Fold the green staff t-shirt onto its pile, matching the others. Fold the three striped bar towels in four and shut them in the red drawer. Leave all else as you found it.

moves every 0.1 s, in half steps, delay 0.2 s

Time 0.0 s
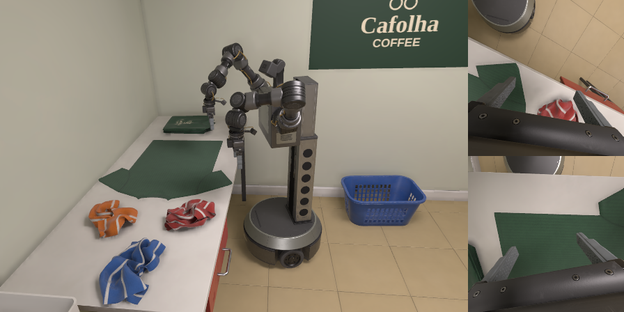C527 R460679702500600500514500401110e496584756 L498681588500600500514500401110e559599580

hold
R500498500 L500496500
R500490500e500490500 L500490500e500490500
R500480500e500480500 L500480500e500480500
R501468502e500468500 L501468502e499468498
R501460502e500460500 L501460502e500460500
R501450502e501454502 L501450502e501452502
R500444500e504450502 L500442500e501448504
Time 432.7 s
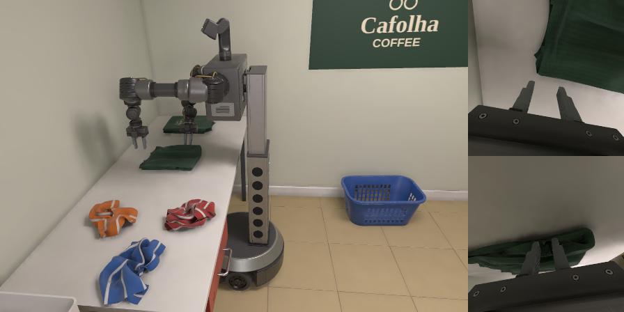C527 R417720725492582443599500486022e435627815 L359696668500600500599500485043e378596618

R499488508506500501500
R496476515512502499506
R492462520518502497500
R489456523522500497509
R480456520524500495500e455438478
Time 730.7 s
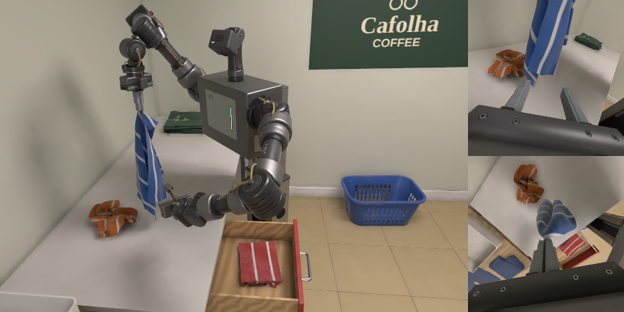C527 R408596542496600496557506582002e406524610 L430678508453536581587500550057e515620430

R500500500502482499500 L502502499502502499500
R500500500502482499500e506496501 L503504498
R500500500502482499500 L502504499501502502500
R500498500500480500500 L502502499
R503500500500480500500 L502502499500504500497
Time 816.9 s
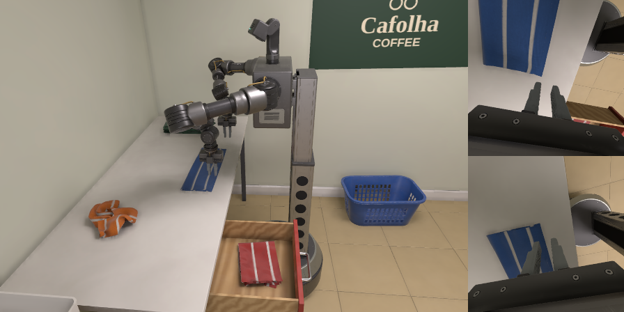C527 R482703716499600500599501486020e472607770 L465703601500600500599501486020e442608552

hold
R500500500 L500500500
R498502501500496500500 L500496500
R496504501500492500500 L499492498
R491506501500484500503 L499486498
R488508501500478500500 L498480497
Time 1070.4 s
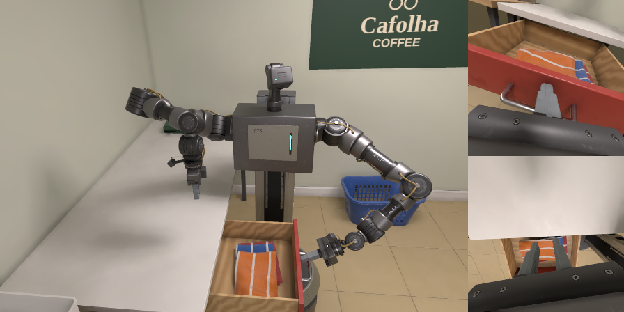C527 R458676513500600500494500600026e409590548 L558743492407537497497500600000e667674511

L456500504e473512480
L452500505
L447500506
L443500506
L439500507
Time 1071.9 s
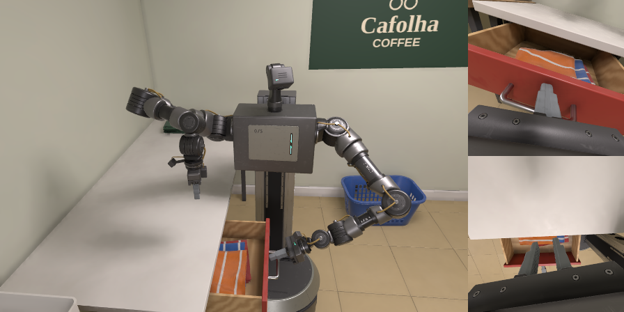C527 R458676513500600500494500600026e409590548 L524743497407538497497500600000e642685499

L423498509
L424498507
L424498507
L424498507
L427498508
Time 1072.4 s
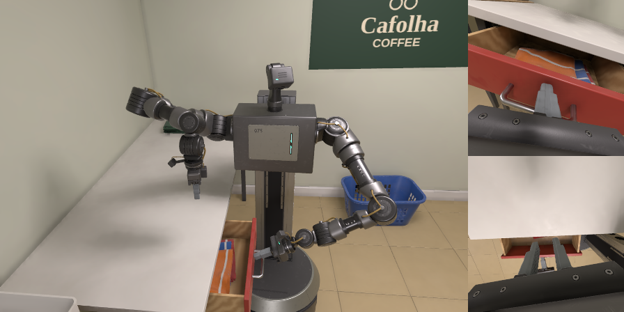C527 R458676513500600500494500600026e409590548 L507743499407538497497500600000e628690496

L431498507
L436498506
L440498506
L443498506e448506496
L447498506
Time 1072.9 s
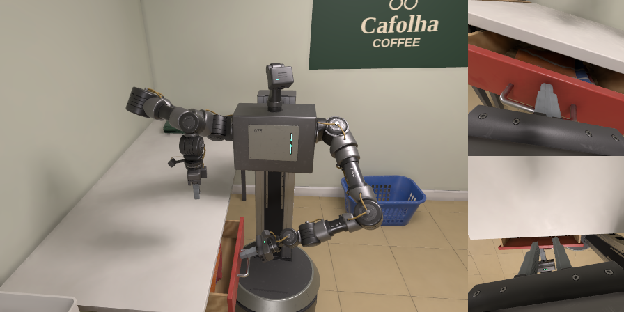C527 R458676513500600500494500600026e409590548 L495743500407538497497500600000e616693495

L452498505
L456498504
L462496502
L468496503
L472496503
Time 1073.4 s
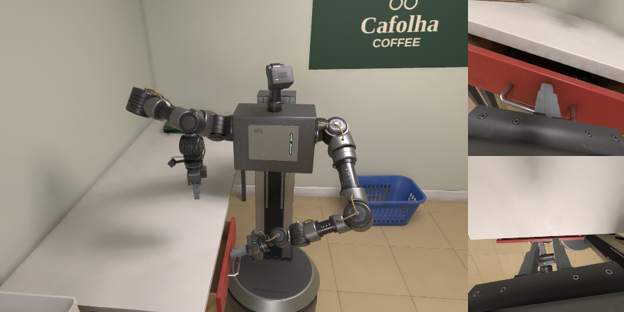C527 R458676513500600500494500600026e409590548 L486743501407538497497500600000e608694495

hold
hold
hold
L481496501
L474496501
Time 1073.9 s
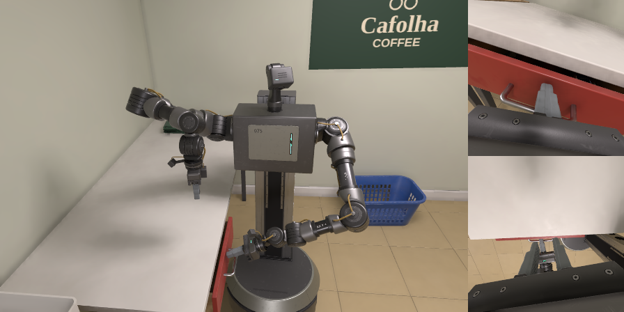C527 R458676513500600500494500600026e409590548 L484743501408538497497500600000e606694495

L468496503
L468496503
L468496503
L468496503
L470496502
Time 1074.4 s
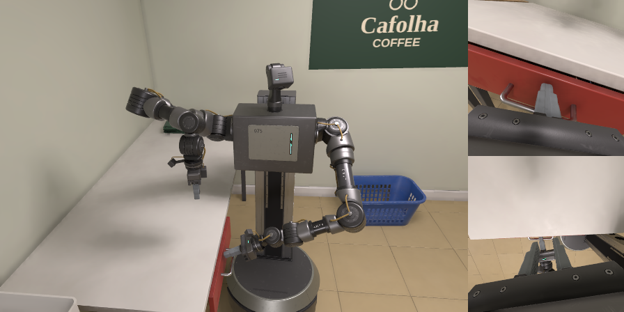C527 R458676513500600500494500600026e409590548 L480743502408538497497500600000e603694495

L472496503
L474496501
L477496502
hold
hold
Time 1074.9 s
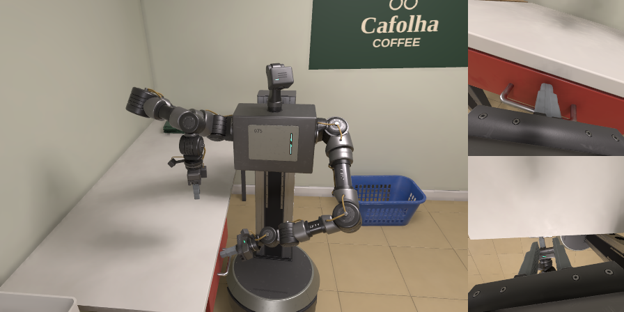C527 R458676513500600500494500600026e409590548 L477743502408538497497500600000e600695496

L481496501
hold
hold
L477496502
L474496501
L472496503
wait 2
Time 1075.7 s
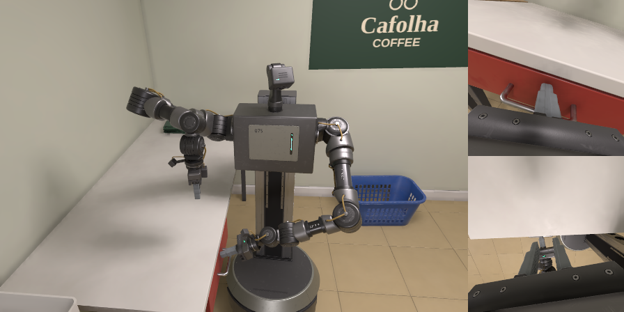C527 R459675513500600500494500600026e409590548 L477743502408538497497500600000e600695496

R493502500500500500504 L484496502
R490500500500500500512 L499494498
R490498500 L521492495
R494494502500500497508 L546488492500500503510
R500494503 L567486491500500500509
R503494500500498500506 L575482491500500500517
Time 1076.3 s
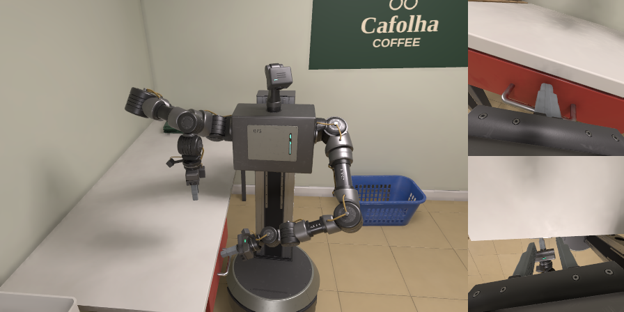C527 R456675513501600500494500600044e409590549 L482742501407537497497500600008e604694495

R501496502 L571476493500500497500
R501496504500500500505 L570472495500500497521e567464487
R500494507 L566466497499500496500
R500494507500500500504 L566466497499500496509
R499494506 L564464496500502497500
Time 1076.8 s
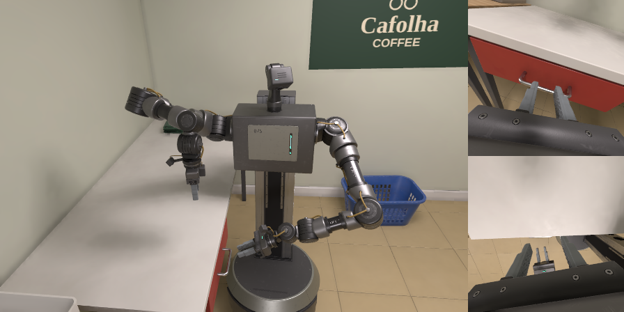C527 R457674514501600500493500600059e408590550 L500735500408540497496500600037e621687492

R501496504500500500504 L564464496502502496510
R501496504 L562460498501504494500
R501494504500500500503 L562458498501504494510
R500492503e505488507 L562458498499504496500
R500492503500500500503e506486508 L559458497499502496507
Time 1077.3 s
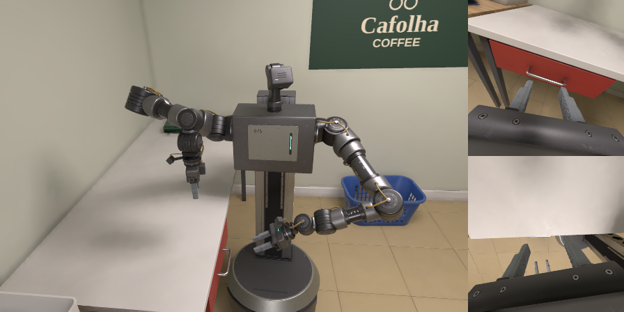C527 R457673515501600500493500600066e408589551 L516725499410543499499500600059e637676492

R500494503e505488507 L553460499499502496500
R502496503 L545464497500502497503
R500496503 L533472498500502497500
L523480498
R500498500 L513490501
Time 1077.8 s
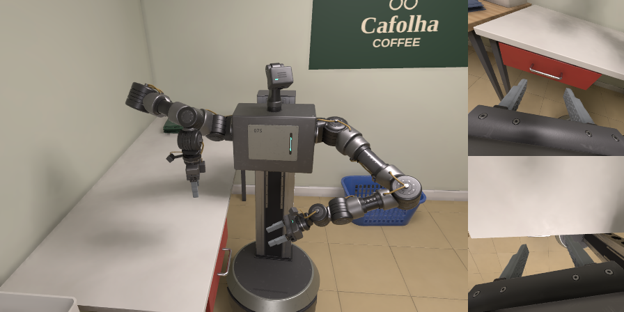C527 R457671515501600500493500600069e409587552 L527717498411546500500500600069e649665493

hold
hold
hold
hold
hold
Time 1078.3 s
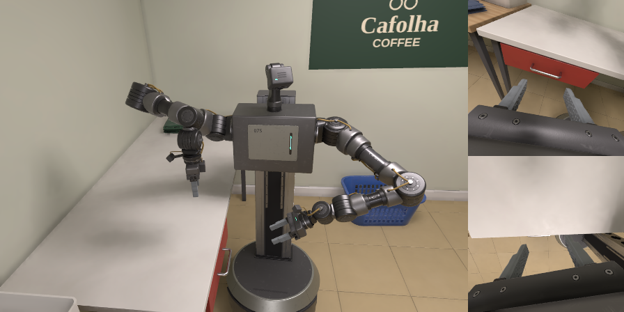C527 R457671515501600500493500600069e409587552 L529716498411546500500500600069e651664494

hold
hold
hold
hold
hold
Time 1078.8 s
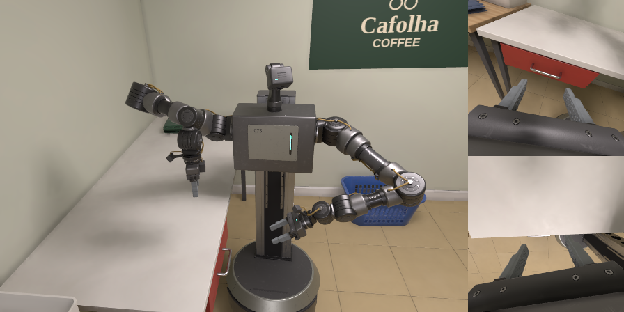C527 R457671515501600500493500600069e409587552 L529716498411546500500500600069e651664494

hold
hold
hold
hold
hold
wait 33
done
